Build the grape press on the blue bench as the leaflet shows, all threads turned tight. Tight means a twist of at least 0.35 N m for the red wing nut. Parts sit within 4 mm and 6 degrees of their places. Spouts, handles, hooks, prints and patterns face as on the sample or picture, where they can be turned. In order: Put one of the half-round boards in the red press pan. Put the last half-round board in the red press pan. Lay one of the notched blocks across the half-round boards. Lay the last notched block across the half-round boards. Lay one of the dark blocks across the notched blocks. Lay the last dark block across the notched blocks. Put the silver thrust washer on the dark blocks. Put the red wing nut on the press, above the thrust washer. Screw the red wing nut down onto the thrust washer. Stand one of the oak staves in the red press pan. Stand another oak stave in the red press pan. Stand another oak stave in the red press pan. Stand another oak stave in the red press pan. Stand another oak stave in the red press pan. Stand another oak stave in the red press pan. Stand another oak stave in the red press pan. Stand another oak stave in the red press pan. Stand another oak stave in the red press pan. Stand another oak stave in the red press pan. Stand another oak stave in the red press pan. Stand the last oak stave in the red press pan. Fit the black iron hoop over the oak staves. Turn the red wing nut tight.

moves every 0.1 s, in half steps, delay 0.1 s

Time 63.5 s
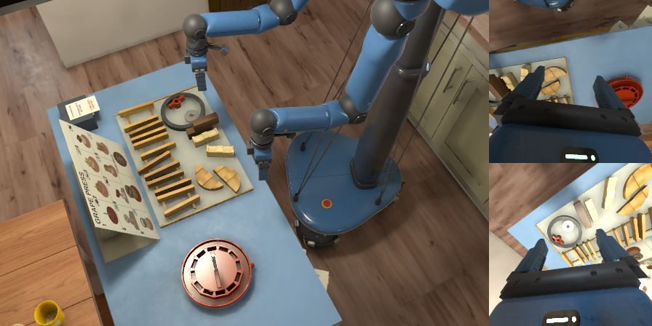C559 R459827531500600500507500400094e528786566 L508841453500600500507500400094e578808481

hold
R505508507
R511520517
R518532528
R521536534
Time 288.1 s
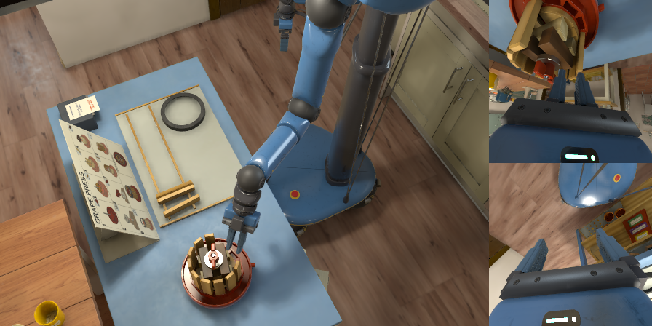C559 R535863607500600500492500400094e614793601 L485846386476579443592499460021e541810484

L459542620511542491500
L456548617509544492500
L453548615509544495500
L449550614508544496500
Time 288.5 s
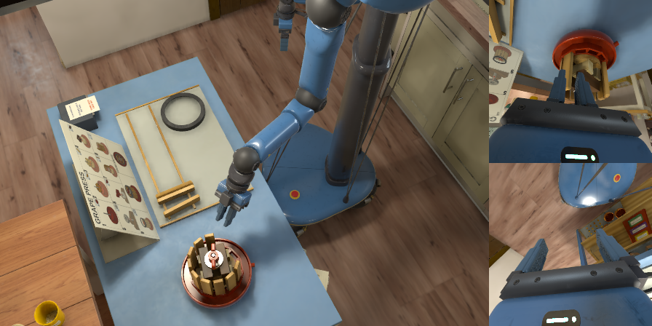C559 R535863607500600500492500400094e614793601 L476855412466584458575497434021e548812495

L446550611507542498500
L444552607506536500500
L443550590504526501500
L445548572503514500500
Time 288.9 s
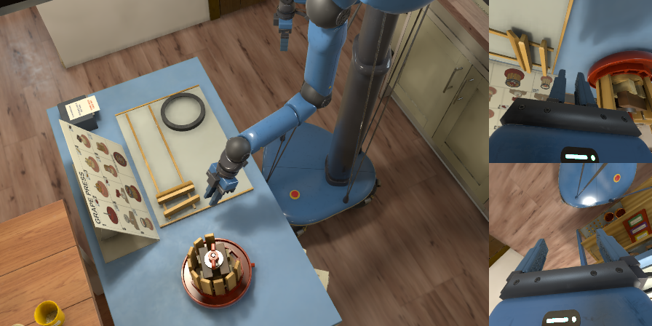C559 R535863607500600500492500400094e614793601 L464865435458586472553499415021e552812500

L452538548503506500500
L463530529
L473520514
L481512507
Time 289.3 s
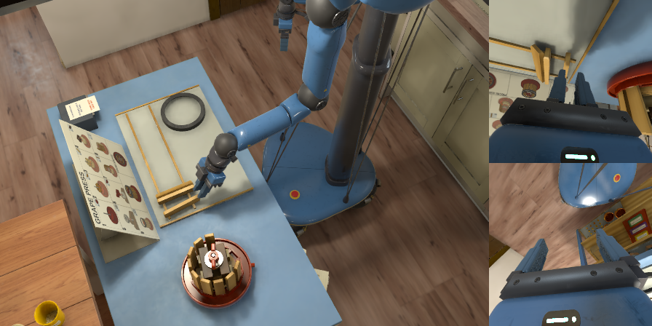C559 R535863607500600500492500400094e614793601 L455873444457587475550500413021e550812498

L489506504
L495504503
hold
hold
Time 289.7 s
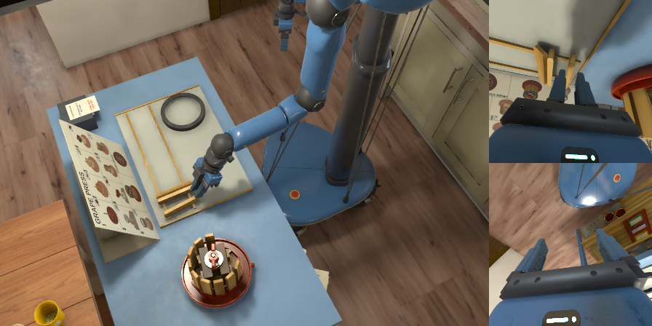C559 R535863607500600500492500400094e614793601 L452875445457587475550500413021e548812497

hold
L500508500
L500518500
L500530500
L500538500
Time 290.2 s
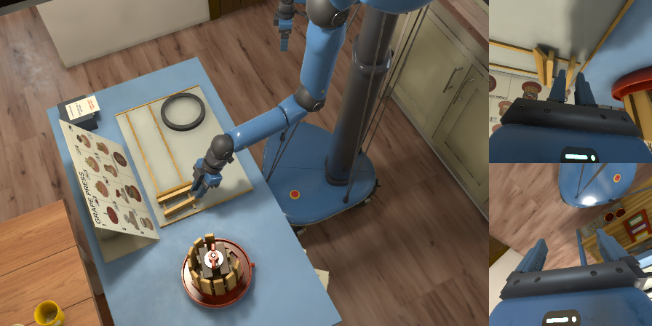C559 R535863607500600500492500400094e614793601 L452877445457587475550500413021e547812496

L500536500
L500530500499500502479
L501520498
L502512501500500500500
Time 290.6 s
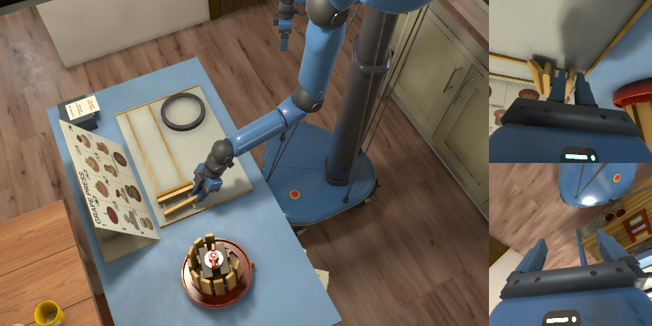C559 R535863607500600500492500400094e614793601 L452884445456587475550500413021e546812496

L500504500
hold
hold
hold
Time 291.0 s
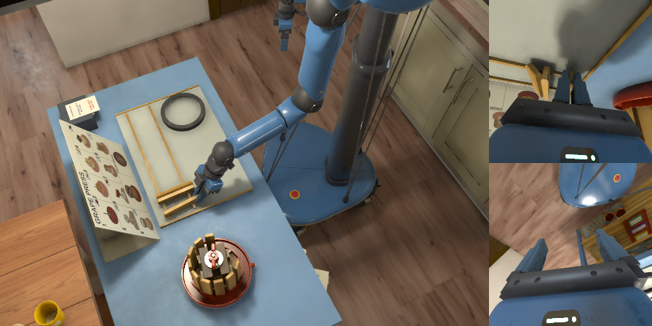C559 R535863607500600500492500400094e614793601 L452886445456586475550500413010e546812495

hold
L503496500502498501500
L506490500506494505500
L511474496517480511500
L519456493530466520500
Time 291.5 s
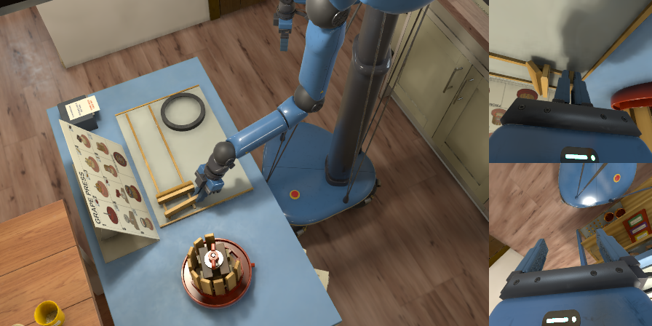C559 R535863607500600500492500400094e614793601 L453884445455586477553505415010e546812496

L527436489542454528500
L534420484552444531500
L538412480559442529500
L539412478562444529500
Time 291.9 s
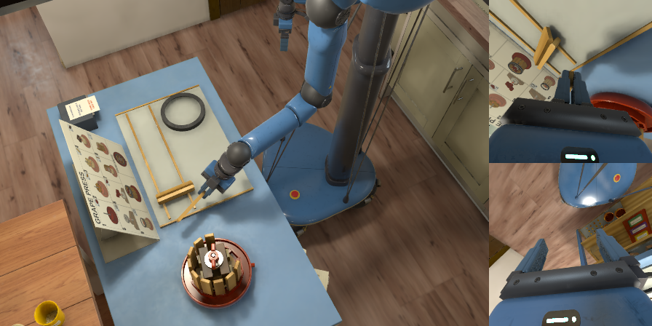C559 R535863607500600500492500400094e614793601 L460869442445582487574542448010e553812500

L539414475565444526500
L540414471566446521500
L538416467570448517500
L538422464574450515500
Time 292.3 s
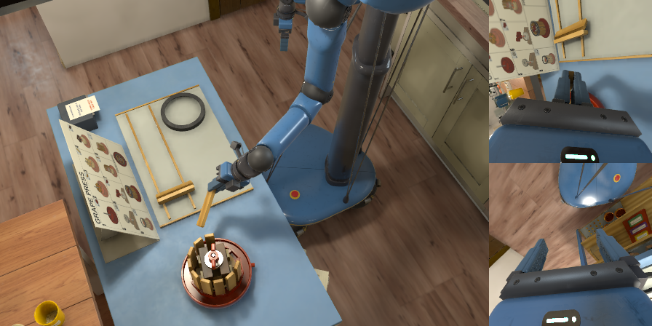C559 R535863607500600500492500400094e614793601 L469850437433574501574567508010e553812502

L536428457575452513500
L533436452578454510500
L529450444581456506500
L524466434583458504500
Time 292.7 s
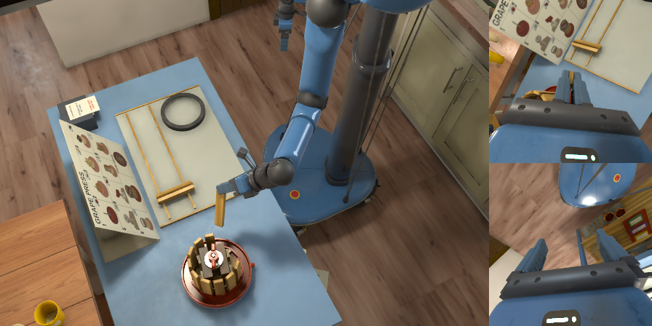C559 R535863607500600500492500400094e614793601 L476835427424563515554549568010e549812494

L513496422577464502500
L503524416565472500500
L494540427541482498500
L489542444518492497500
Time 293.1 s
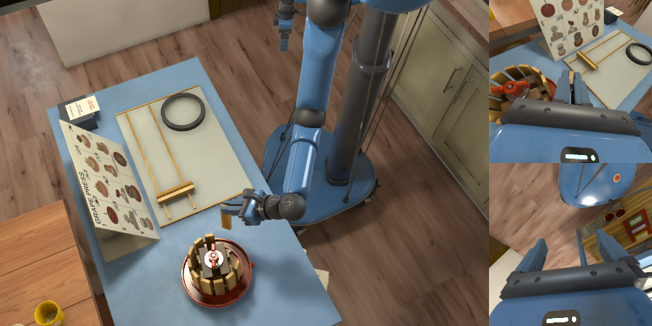C559 R535863607500600500492500400094e614793601 L478836410418550527534505594010e545809475

L491534464
L495522478500498500500
L496514489
L498508493
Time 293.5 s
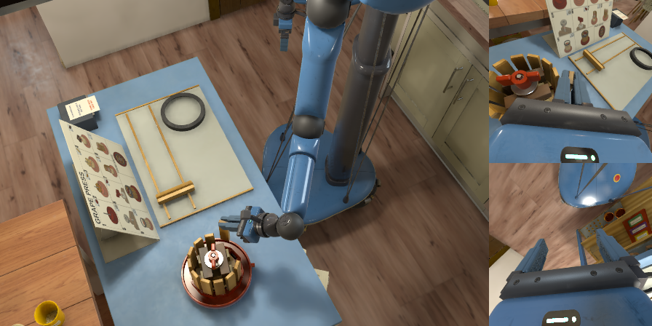C559 R535863607500600500492500400094e614793601 L477843403418550528532500595010e543805465

hold
hold
L500500500
hold
L500500500
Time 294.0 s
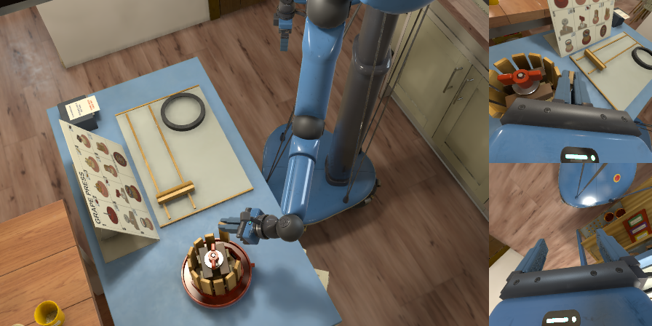C559 R535863607500600500492500400094e614793601 L476843402418550527531500595010e542805464

L498504496
L496508492
L494510482
L492514475
